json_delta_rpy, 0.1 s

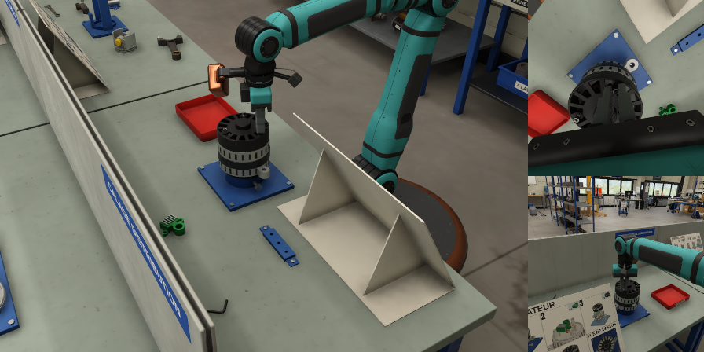R 454 117 186, -1 0 -100, 21 98 0, 9. Base. Camera 765 1186 894, -23 -76 -61, -96 29 -1

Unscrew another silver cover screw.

{"arm": {"rotation": {"roll": 0.1, "pitch": -0.1, "yaw": 11.8}, "grip": 0.00}}
